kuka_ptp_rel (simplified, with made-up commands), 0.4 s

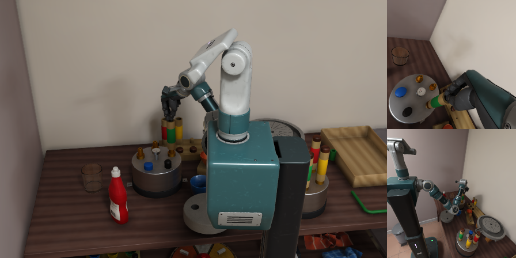R joints -20 38 71 115 39 -99 8, 243 -611 1106, 0 0 -100, 67 -74 0, 0, tips 15 42 123, 24 50 126, 5 49 124, -10 41 60, -21 41 53. Torso joints 828. Base. Camera 128 1001 2010, 1 -86 -51, -100 -2 1

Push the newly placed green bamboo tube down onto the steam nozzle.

PTP_REL {A1 -0.34, A2 -2.34, A3 -1.19, A4 -0.94, A5 -1.12, A6 3.08, A7 -1.15}
SET_little({little_x -0.2, little_y 0.0, little_z 1.4})
